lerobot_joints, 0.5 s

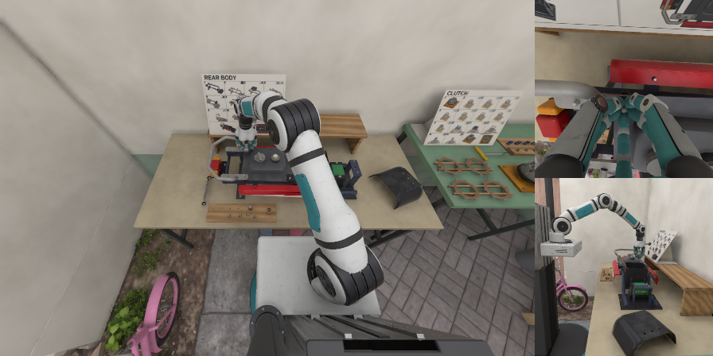R joints -25 51 71 2 54 165, 671 298 194, 3 5 -100, -78 -62 -6, 11, tips 0 -13 148, 13 -4 147, 8 12 147, -8 10 147, -12 -4 147. Torso joints 713. Base. Head 0 57. Camera 13 189 906, 54 0 -84, 0 -100 0
{"j1.pos": -25.2, "j2.pos": 51.4, "j3.pos": 70.9, "j4.pos": 2.5, "j5.pos": 54.4, "j6.pos": 165.0, "grip.pos": 7, "thumb_x.pos": 0.0, "thumb_y.pos": -12.9, "thumb_z.pos": 147.6, "index_x.pos": 13.5, "index_y.pos": -4.3, "index_z.pos": 147.4, "middle_x.pos": 8.2, "middle_y.pos": 11.5, "middle_z.pos": 147.0, "ring_x.pos": -8.1, "ring_y.pos": 10.5, "ring_z.pos": 146.9, "little_x.pos": -12.2, "little_y.pos": -4.1, "little_z.pos": 146.8, "t1.pos": 713.2, "forward.pos": 0.0, "left.pos": 0.0, "turn_left.pos": 0.0, "pan.pos": 0.1, "tilt.pos": 57.0}

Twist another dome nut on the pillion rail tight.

{"j1.pos": -25.2, "j2.pos": 51.1, "j3.pos": 71.0, "j4.pos": 2.2, "j5.pos": 54.5, "j6.pos": 144.3, "grip.pos": 14, "thumb_x.pos": 0.0, "thumb_y.pos": -18.9, "thumb_z.pos": 145.9, "index_x.pos": 17.7, "index_y.pos": -5.1, "index_z.pos": 147.0, "middle_x.pos": 11.2, "middle_y.pos": 15.2, "middle_z.pos": 146.4, "ring_x.pos": -10.7, "ring_y.pos": 14.6, "ring_z.pos": 146.5, "little_x.pos": -16.4, "little_y.pos": -5.6, "little_z.pos": 146.4, "t1.pos": 713.2, "forward.pos": 0.0, "left.pos": 0.0, "turn_left.pos": 0.0, "pan.pos": 0.0, "tilt.pos": 57.1}
